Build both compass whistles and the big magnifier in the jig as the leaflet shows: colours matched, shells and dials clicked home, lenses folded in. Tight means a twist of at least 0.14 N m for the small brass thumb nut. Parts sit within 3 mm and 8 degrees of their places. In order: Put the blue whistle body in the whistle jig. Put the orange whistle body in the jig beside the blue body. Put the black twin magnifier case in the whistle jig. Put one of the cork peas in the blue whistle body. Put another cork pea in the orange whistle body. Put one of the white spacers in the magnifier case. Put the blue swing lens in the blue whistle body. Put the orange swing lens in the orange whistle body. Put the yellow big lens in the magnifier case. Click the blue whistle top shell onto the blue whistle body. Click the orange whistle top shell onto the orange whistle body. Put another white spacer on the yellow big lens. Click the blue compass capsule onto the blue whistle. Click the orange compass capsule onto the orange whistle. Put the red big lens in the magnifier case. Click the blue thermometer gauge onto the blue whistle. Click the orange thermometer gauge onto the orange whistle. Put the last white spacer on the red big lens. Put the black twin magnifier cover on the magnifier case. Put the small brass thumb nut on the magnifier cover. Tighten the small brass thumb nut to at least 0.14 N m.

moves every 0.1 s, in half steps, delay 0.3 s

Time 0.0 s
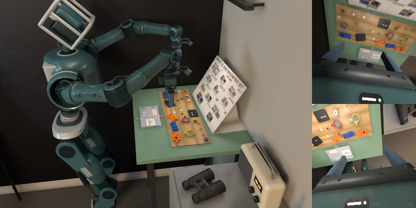C532 R505662522499600500513500401110e458618464 L517660602501600500512499401110e452610640

hold
B500499498
B501495492
B502489484
B503484476
B503479469
B503475463
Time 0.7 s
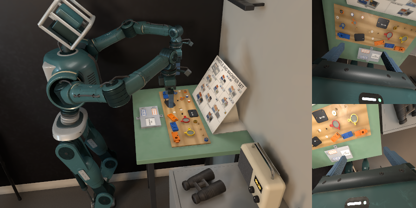C532 R505662517499600500510500401110e456618460 L519660597501600499510499400110e454610636

B504471457
B505468453
B505466450
B504465447
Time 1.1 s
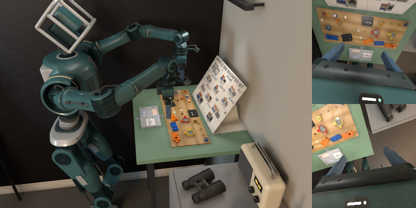C532 R502662492499600500499500400110e447618441 L524660570500600499498499400110e465610616

B504464446
B505464447
B505465448
B504467450
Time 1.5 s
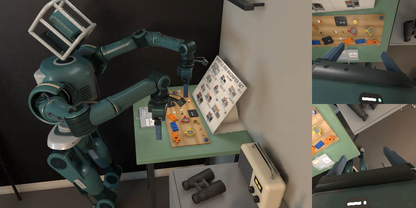C532 R492662457499600500483500401110e430618416 L527660530500600499482500402110e476610585

B504470454
B504473459
B504476464
B503481471
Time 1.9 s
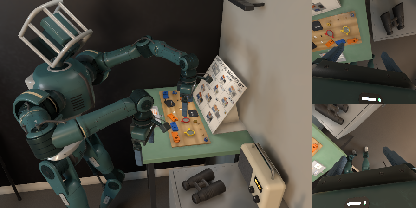C532 R478662426499600501468500405110e411618395 L524660493500600500467500405110e481610556

B502486479
B501491487
B501496495
hold
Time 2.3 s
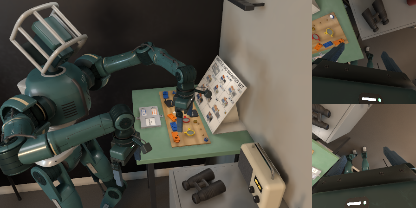C532 R467662408499600501459500409110e397618384 L519660471500600500459500409110e483610537

hold
hold
hold
hold
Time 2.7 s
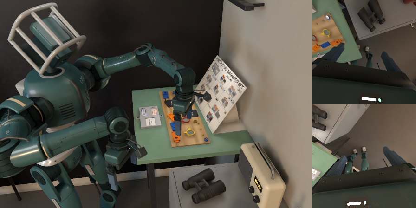C532 R467662407499600500459500409110e396618383 L519661469500600499458499409110e483610535

hold
hold
L499500512500502500460
L497500528500506500460
L495500554500510500460
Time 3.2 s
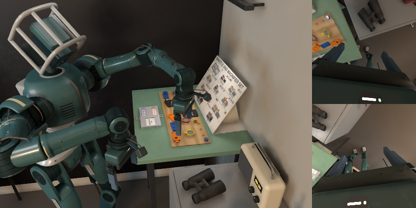C532 R466662407499600500459500409110e396618383 L519660469500600499458499409110e483610535

L492500580500516500460
L490498604500520500460e504488609
L487500619500524502465
L486500623500526502500
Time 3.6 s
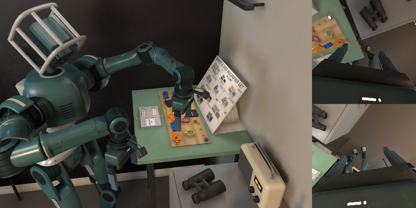C532 R466662407499600500459500409110e396618383 L518661478500600499453500412083e485609548

L486500625502526502500
L486500625502524502500e471514614
L486498625502524500500e464516607
L488498627502526500500e458526604
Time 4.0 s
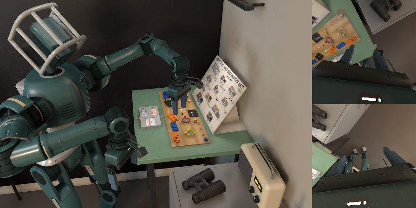C532 R466662407499600500459500409110e396618383 L515660504500600499437499422047e483610575

L488500627502526502500e453534598
L488500625502526502500e447538589
L486500625502526500500e444546583
L488500625502524500500e441546575
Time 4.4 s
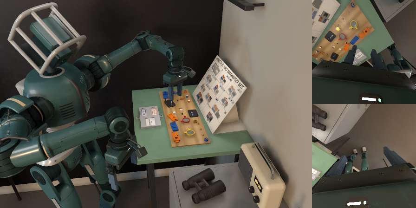C532 R466662407499600500459500409110e396618383 L512660531501600499424500435044e473616599

L488500623502524502500
L490500610502522502500
L491500590500518500500
L496498562500512500500
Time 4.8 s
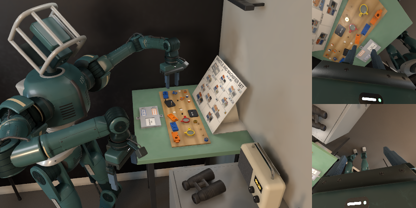C532 R466662407499600500459500409110e396618383 L510660559500600499413500451044e460626616

L498498538502508500500
L500500516
L499500506
L500500502
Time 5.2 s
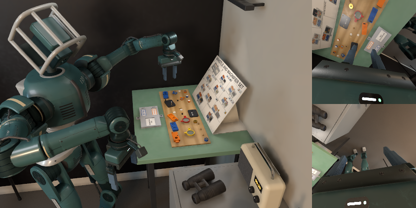C532 R466662407499600500459500409110e396618383 L508660576500600499407500462044e453633621

hold
L500502500
L499514510500502500500
L498530526500504500500
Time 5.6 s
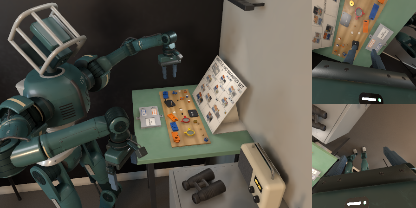C532 R466662407499600500459500409110e396618383 L508660578500600500407500463044e453633621

L495556550500510500500
L493580572500512500500
L490592585500514500500
L489594589500516500500e440552520
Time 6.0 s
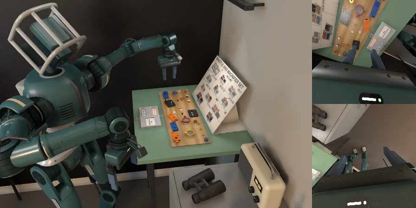C532 R466662407499600500459500409110e396618383 L507667583500600500406500467044e449637624

L491590592500516500500
L491588594500516500500
L489584599500514500500
L490578604500514498500
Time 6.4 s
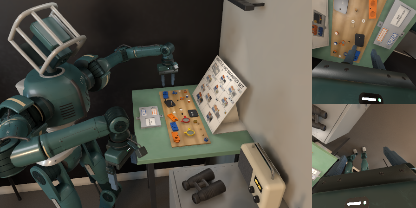C532 R466662407499600500459500409110e396617383 L505688603500600500403500478044e436648629

L490574602500516498500e474518504
L489568591500514500500e486516501
L494554562502510500500
L499540532
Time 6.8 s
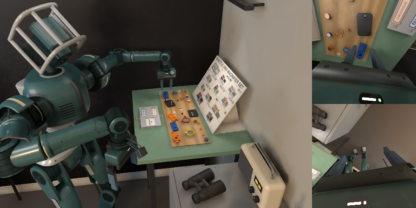C532 R466662407499600500459500409110e396618383 L503706625500600499401500489044e428652630

L499520512
L500504502
hold
hold
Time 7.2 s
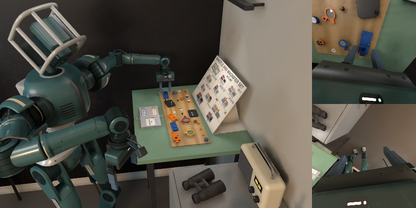C532 R466662407499600500459500409110e396618383 L502715635500600500400500493044e428653630

L502512500
L502524500500500498500
L500522500
L498514500
L500506500
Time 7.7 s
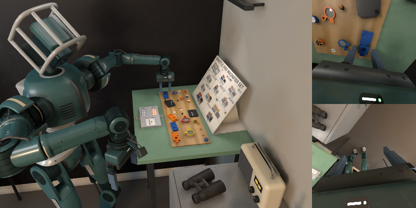C532 R466662407499600500459500409110e396618383 L502717635500600500400500493044e428653630

hold
hold
hold
L500500500500500500460
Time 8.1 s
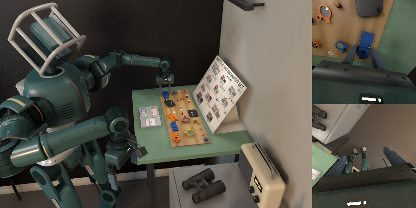C532 R466662407499600500459500409110e396618383 L502719635501600500400501493044e428653630

L500500500500500500460
L500500500500500500460
L500500500500500500467
hold
hold
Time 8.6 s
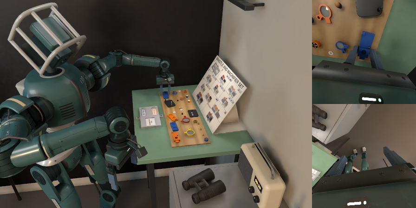C532 R466662407499600500459500409110e396618383 L502719635501600500400501493032e428653630

L500482500
L500452500
L491446487
L475466465500498500500e474514502
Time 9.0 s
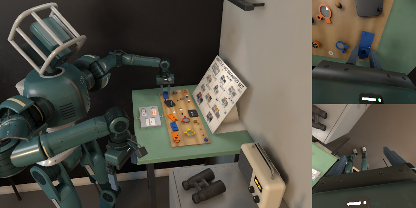C532 R466662407499600500459500409110e396618383 L502718635501600500400501493031e427653630

L456486438e458526500
L436496410498498500500e442524500
L426500394498496502500e442520498
L422500390e452518495
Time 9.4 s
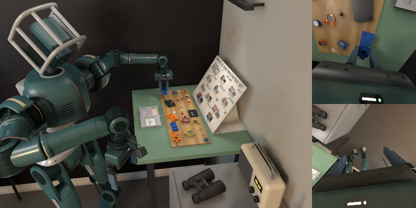C532 R466662407499600500459500409110e396617383 L497710627501600501400501492031e421655630

L422504390498496502500e460514494
L422508390e466512495
L431520403498498502500e476508496
L447540427e488504497
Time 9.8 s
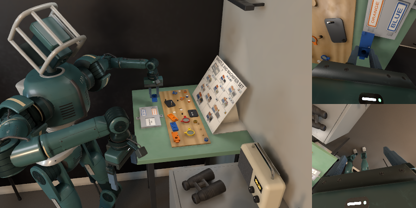C532 R466662407499600500459500409110e396618383 L480710604501600501401501490031e409659630

L468544455498498502500e494502499
L488526481
L496508496
L500502500
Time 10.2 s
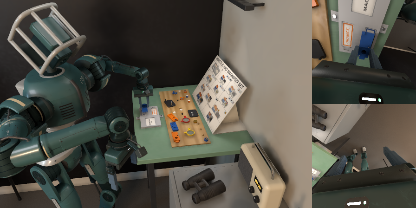C532 R466662407499600500459500409110e396618383 L469716587501600500401501488031e406661629

hold
hold
hold
L500502502502500498500
L500504502
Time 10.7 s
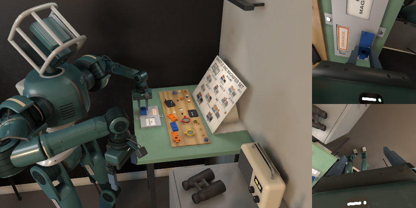C532 R466662407499600500459500409110e396618383 L469718587500600500401500488031e406661629

L500504500
L500506500
L500506500
L500506500
hold
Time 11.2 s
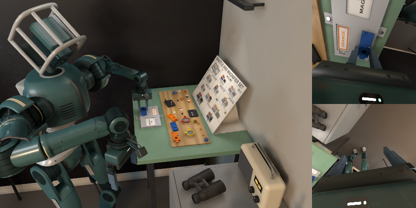C532 R466662407499600500459500409110e396618383 L469718587501600501401501488031e406660629

hold
L500500500500500500513
hold
hold
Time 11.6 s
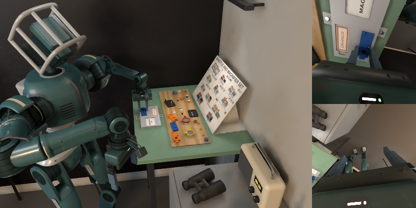C532 R466662407499600500459500409110e396618383 L469719587501600501401501488031e406660629

hold
L500498500
L500480500
L502464496
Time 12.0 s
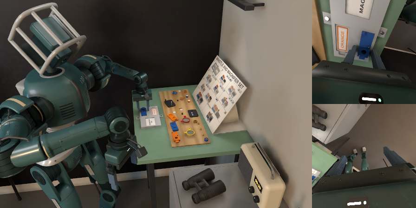C532 R466662407499600500459500409110e396618383 L468719587501600501401501488044e406660629

L514470481
L530484459e571466511
L549494432e626428508
L565498410500498500500e664410491
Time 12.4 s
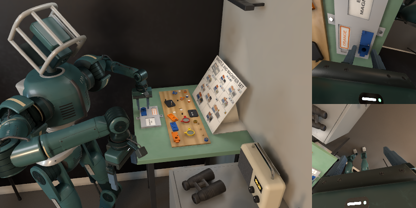C532 R466662407499600500459500409110e396618383 L470714585501600500401501488044e409659630

L572500396e674422462
L573500392e662442439
L575500393500498500500e646456423
L577500393e627470412
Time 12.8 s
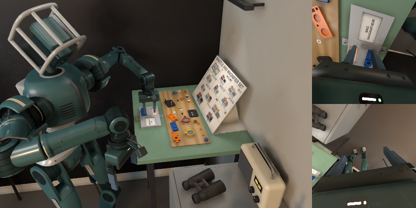C532 R466662407499600500459500409110e396618383 L483713567501600501401501487044e441643627

L575500391498500500500e608476404
L575500391e592480398
L574498399e576486397
L567498410498498498500
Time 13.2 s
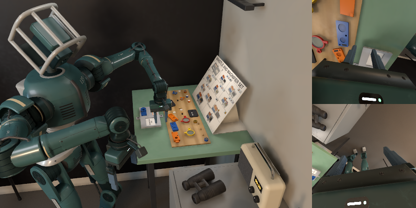C532 R467662407499600500459500409110e396617383 L499713543500600501401500486044e470635608

L549504430
L528510458500500500500
L516506481
hold
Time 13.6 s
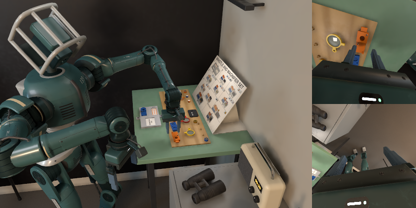C532 R466662407499600500459500409110e396618383 L512714523500600500401500485044e483634588

hold
hold
hold
hold
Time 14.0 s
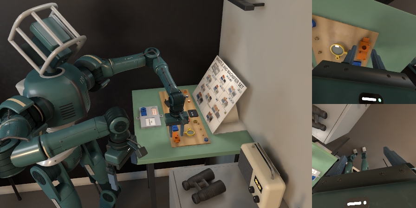C532 R466662407499600500459500409110e396618383 L514715520500600500401500486044e485634585

L500512500
L500524498500498498500
L500524498
L500516500
hold
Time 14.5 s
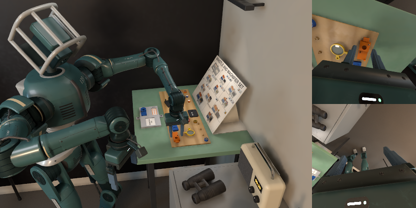C532 R466662407499600500459500409110e396618383 L514716520500600500401500486044e485635584

hold
L500500500
hold
L500500500500500500460
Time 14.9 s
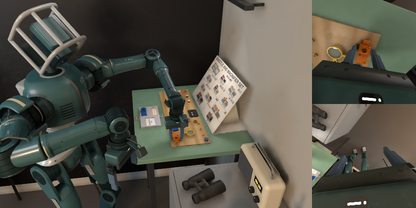C532 R466662407499600500459500409110e396618383 L514719520501600500401501485044e485636584

L500500500500500500460
L500500500500500500460
hold
L500496500
L500476500
L500456502500498500500
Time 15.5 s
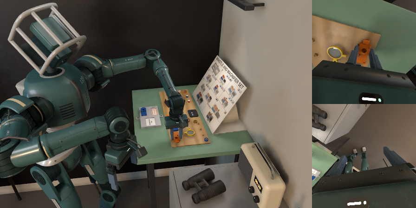C532 R466662407499600500459500409110e396618383 L514719520501600500401501485031e485636584

L495462510500488500500
L490480517500476500500
L487492531500460502500e485492531
L482498544500444502500e480496538
